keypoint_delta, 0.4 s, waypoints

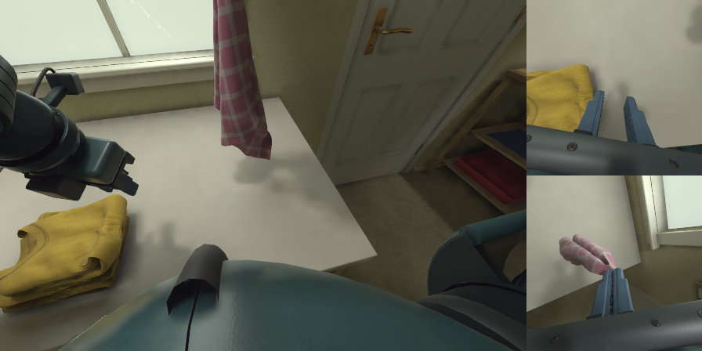R -39 -70 402, -20 88 42, -20 -46 87, 1. L -236 259 206, -8 94 33, 99 12 -10, 28. Base. Head -14 48. Camera 1228, 0 75 66, 100 0 0

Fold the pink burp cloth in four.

R500500500499498504501502496 L500500500
